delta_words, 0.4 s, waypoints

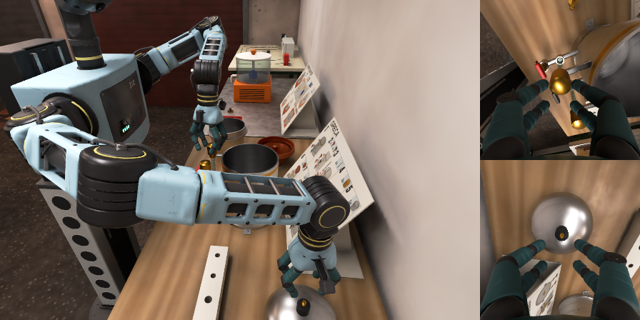R 129 513 320, 1 100 0, -100 1 -7, 41, tips 19 -29 131, 19 28 131, -19 29 131, -19 -29 131. L -104 411 711, -6 99 -11, 87 0 -49, 32, tips 19 24 131, 19 -24 131, -19 -24 131, -19 24 131. Base. Camera 634, -1 55 84, 100 2 0

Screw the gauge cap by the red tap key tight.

R right 0 close 1t500500500i500500500m500500500r500500500 L right 17 ccw 59 open 1t500500500i500500500m500500500r500500500 B500500500
